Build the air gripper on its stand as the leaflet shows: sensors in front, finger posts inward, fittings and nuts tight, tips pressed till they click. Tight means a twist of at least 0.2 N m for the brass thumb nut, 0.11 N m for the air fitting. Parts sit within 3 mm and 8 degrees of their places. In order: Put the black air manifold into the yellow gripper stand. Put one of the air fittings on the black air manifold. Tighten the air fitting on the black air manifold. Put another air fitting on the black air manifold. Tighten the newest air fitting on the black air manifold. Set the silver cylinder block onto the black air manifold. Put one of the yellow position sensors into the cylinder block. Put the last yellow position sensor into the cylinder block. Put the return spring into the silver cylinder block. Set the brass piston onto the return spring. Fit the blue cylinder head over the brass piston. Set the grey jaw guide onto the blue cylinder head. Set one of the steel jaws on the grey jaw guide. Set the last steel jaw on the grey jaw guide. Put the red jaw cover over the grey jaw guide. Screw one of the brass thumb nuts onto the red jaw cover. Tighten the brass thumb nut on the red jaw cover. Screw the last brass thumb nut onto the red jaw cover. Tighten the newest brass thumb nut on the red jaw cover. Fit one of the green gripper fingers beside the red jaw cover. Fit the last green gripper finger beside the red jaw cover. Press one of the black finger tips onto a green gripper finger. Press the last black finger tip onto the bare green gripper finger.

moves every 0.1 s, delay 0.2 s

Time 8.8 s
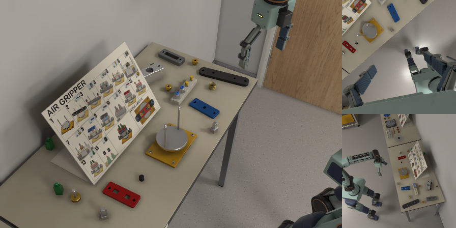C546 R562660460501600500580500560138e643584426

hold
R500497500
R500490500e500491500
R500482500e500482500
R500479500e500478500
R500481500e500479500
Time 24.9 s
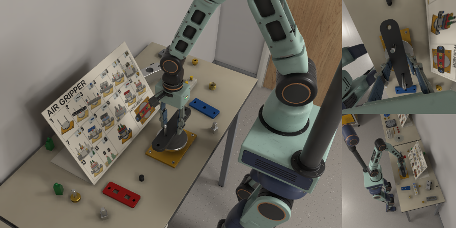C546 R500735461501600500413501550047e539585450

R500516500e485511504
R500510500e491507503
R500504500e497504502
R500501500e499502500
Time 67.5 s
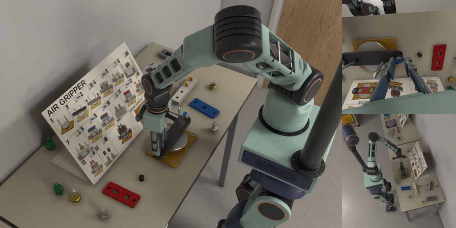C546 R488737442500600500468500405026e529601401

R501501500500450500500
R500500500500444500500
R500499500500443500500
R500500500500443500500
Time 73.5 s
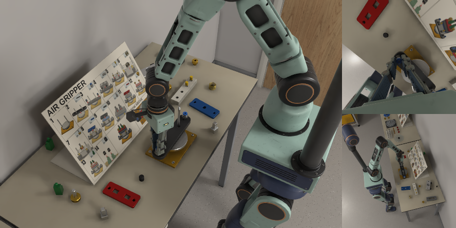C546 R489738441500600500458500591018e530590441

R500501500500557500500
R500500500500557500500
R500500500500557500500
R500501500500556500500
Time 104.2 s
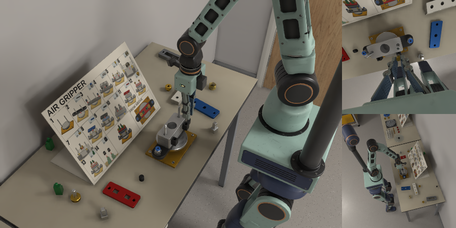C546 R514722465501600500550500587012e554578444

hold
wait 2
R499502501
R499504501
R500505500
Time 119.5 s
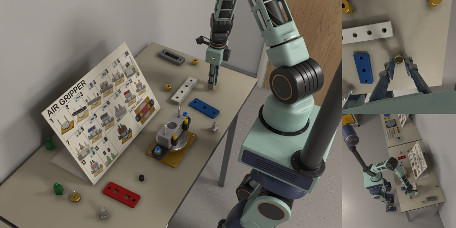C546 R543751539500600499540501592029e549604498

R496479493500498500500
R491466484500495500500
R486457474500491500500
R482455467500489500500
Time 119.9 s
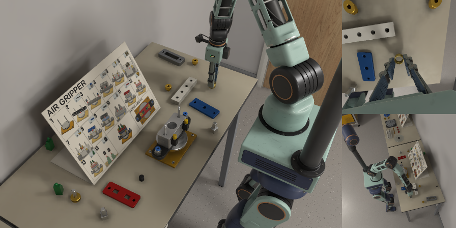C546 R542747537500600499538501592028e549600494

R480458464499488500500
R479460463499487499500
R478463461499486499500
R476465458499485500500
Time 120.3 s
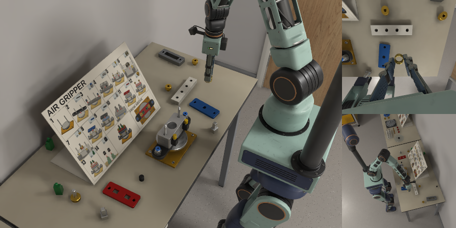C546 R535728524500600500523500597029e552586476

R476469456499485500500
R475475454499484500500
R473480453499484500500
R472487451499483500500
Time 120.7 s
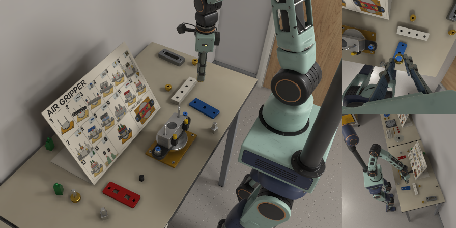C546 R525713506500600500502500600029e560578458

R471494449499482500500
R471498448499482500500
R472501449499483500500
R474506453499484501500
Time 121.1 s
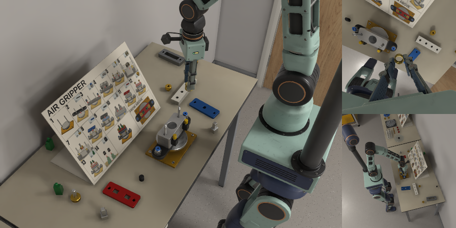C546 R513706485501600500476500597029e565575449

R477514459499486501500
R484525473499491501500
R492533487499496500500
R498531496
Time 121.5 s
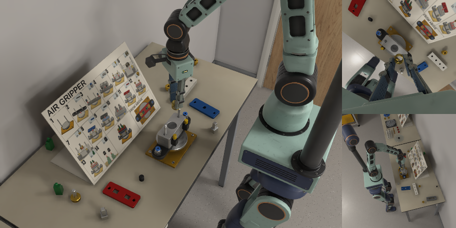C546 R502709465501600501454500589029e560576446

R500524499500499501500
R500512500
R500504501
R500500501
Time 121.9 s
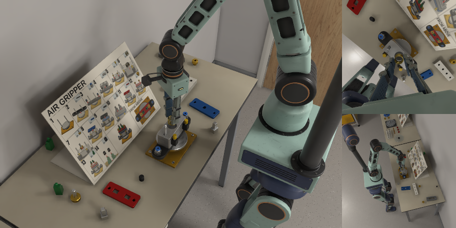C546 R500722461501600500450501587029e549580449

hold
hold
R500501500
R500503500
R500505500
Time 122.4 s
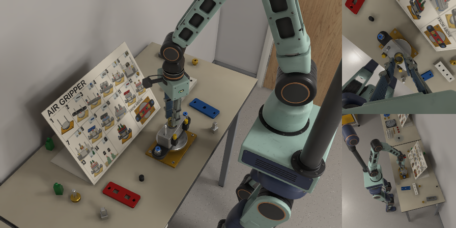C546 R500723461500600500450500586029e548580449

R500505500
R500505500
R500505500
R500505500
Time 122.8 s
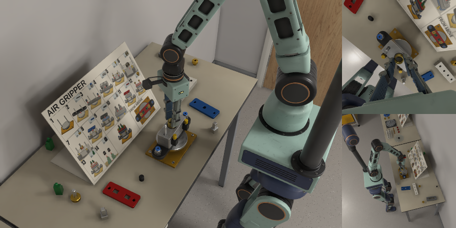C546 R500725461501600500450500586029e546581450

R500505500
R501505500
R501504500
R500502500
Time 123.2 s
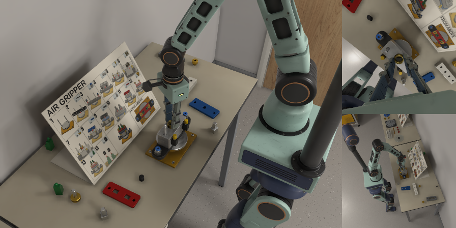C546 R500727461501600500450500586029e544582450

R500501500
hold
hold
R500500500500500500511
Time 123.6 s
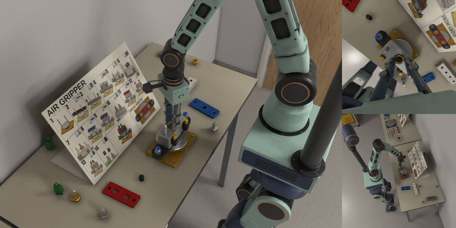C546 R500728461500600500450500586029e544582450

hold
hold
hold
R500498500
R500489500
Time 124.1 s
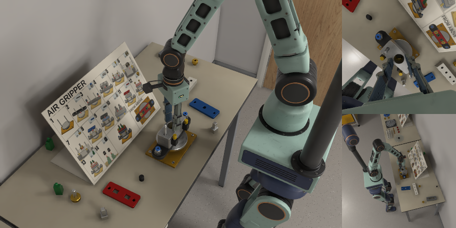C546 R500728461500600500450500586040e543582450

R499479500
R497468498
R491463494500501500486
R478470484
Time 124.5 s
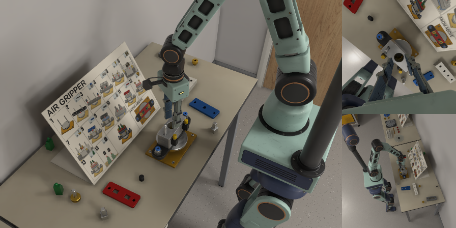C546 R500722461500600500450500586040e551579448

R465482474
R454493467500501499500
R449498463
R449501463499501500500
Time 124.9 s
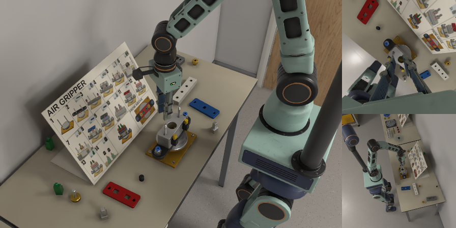C546 R491711455500600500451500587026e552578445

R449501462
R448503463500501501500
R450506464500502501500
R450514464
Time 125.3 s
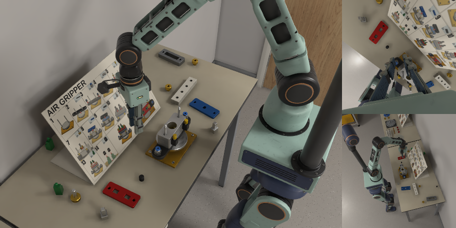C546 R469710439501600500452501588026e537585442

R452522466e461535481
R455530468500501501500
R458535469
R460539471
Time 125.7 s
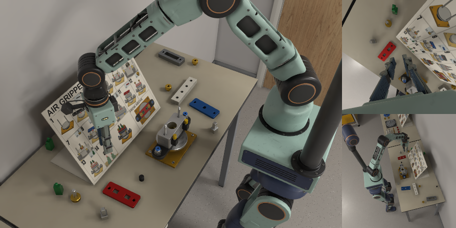C546 R447716424502600500453501588026e519599435

R462541473499501502500
R469537478
R477529485
R487515493
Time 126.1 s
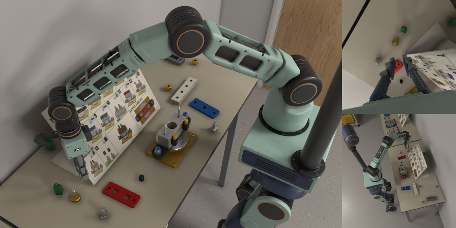C546 R430732411502600501455500589026e504620427

R496505499
hold
R500500501
R499501500
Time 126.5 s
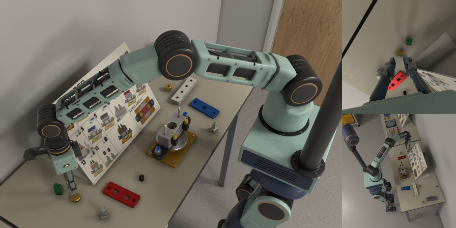C546 R424740406501600500455500589026e500631424

R499506500
R499512501
R500515501
R500514500
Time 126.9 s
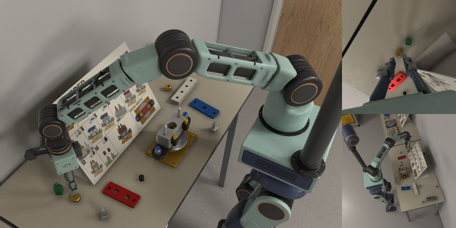C546 R423741407501600500455500589026e499631424

R500511500
R500508500
R500504500
hold
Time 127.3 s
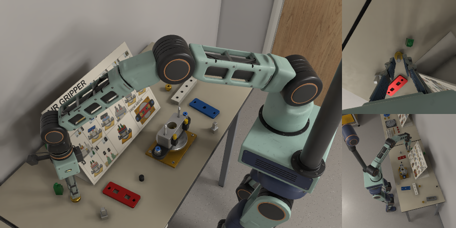C546 R423747407501600500455500589026e498635424

hold
R500500500500501500474
hold
hold
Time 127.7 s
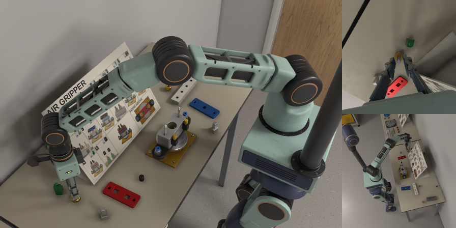C546 R423748407501600500455500589026e498635424

hold
hold
hold
R501498501
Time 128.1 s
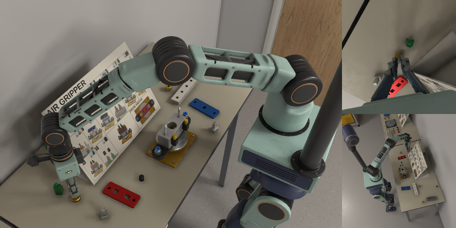C546 R423748407501600500456500590011e498635424

R503488502
R507475505
R517461512500499500500
R527452520
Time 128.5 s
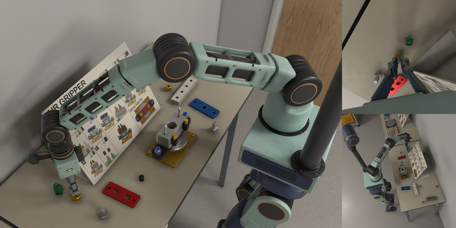C546 R424745407500600500456500590011e499633424

R533450524500499499500
R536454526
R538458527
R540460529500499499500
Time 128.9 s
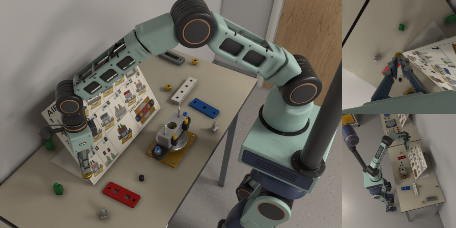C546 R438723417499600500455500589011e512607431

R543463531
R546469532500498498500
R548477534
R549484535
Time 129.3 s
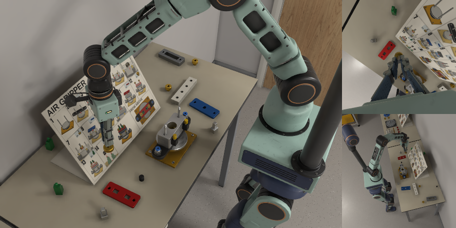C546 R457707431499600499453500588011e531589439

R550492537501499499500
R552498538
R552500538500499499500
R550500536500498499500
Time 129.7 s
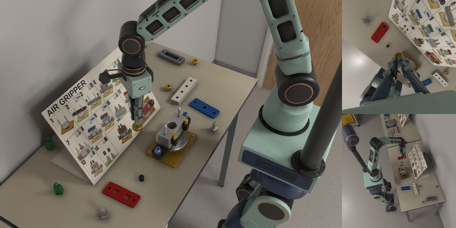C546 R476703444499600500452500588011e545581442

R544504532
R536510525
R521522515
R508533506
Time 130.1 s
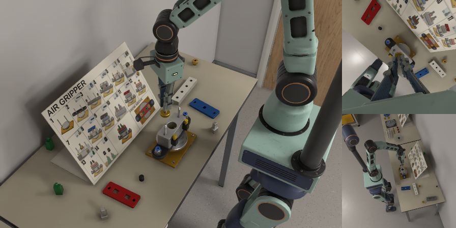C546 R496704459499600499450500587011e560576445

R501533502
R500526501
R500514500
hold
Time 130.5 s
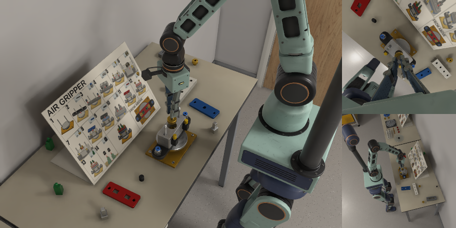C546 R500717461501600500450501587011e554578448

hold
R500499500
hold
R500501500
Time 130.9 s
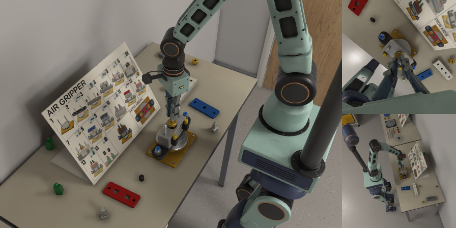C546 R500719461500600500450500587011e551579448

R500503500
R500505500
R500505500
R501505500
R501505500
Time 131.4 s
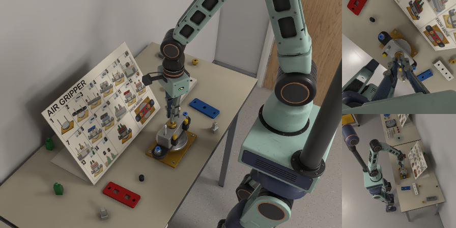C546 R500721461500600500450500587011e550579449

R500505500
R500504500
R500504500
R500505500
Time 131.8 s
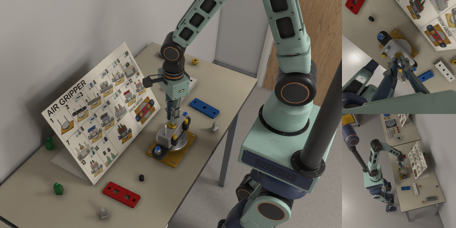C546 R500723461500600500450501587011e548580449

R500505500
R500505500
R500505500
R500504500
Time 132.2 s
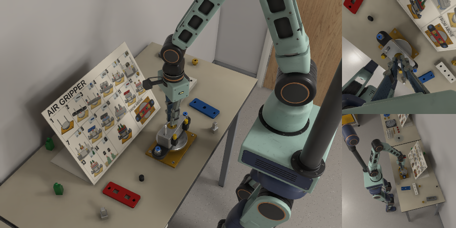C546 R500725461500600500450501587011e547581450

R500502500
R500501500
hold
hold
R500500500
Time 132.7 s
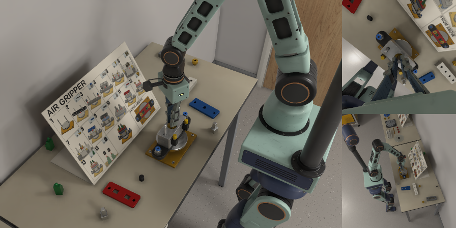C546 R500726461500600500450500587011e545582450

hold
hold
hold
R500500500500500500512
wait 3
R500496500
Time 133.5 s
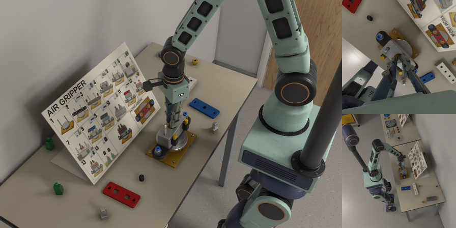C546 R500726461500600500450500587022e545582450

R500487500
R501476501500501500500
R503467505500503500500
R509467513500509500539
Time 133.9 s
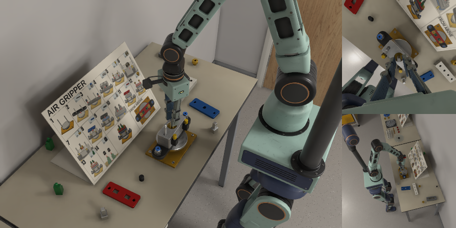C546 R500723461500600500450500587023e547581450

R519477528500520500500
R528491540500530499500
R532507545499534499500
R533520547500535499500
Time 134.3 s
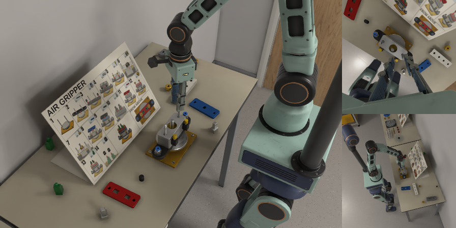C546 R508711472500600500477500597046e562576448

R531529545501533499500
R529535542501531500500
R528539539501529500500
R526542536501527499500
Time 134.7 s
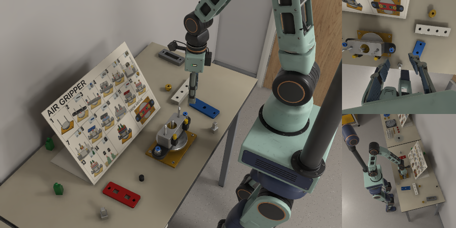C546 R520720489500600499521501598062e558577454

R523546533501525500500
R518545527501520500500
R512537517501512500500
R504525507501505500500
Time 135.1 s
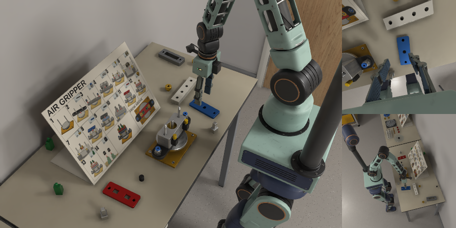C546 R532742506500600499560501580062e546590477

R501512501
hold
hold
hold
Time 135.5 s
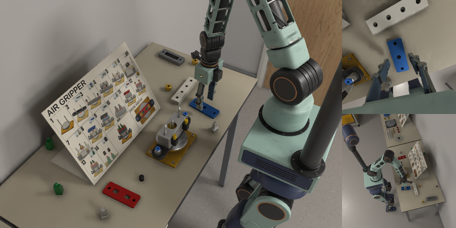C546 R533748507500600499564500577062e544595483

R499510500
R499518500
R499517500
R500509500
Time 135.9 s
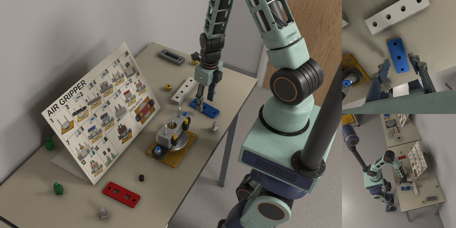C546 R533752507501600499564500577062e542598486

R500503499
R500501500
hold
R500500500
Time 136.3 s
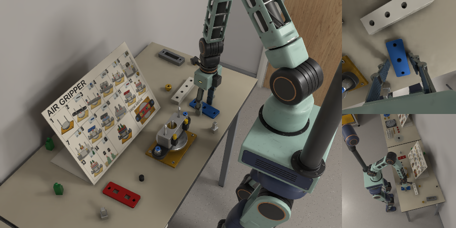C546 R533755507500600500564500577062e541599488

R500500500500500500477
hold
hold
hold
hold
